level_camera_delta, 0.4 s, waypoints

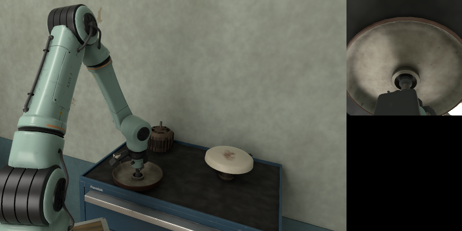R -84 564 884, 5 99 10, 82 2 -58, 0. Camera 567, 3 34 94, 100 -8 0

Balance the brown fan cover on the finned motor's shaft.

R500443500519500491500
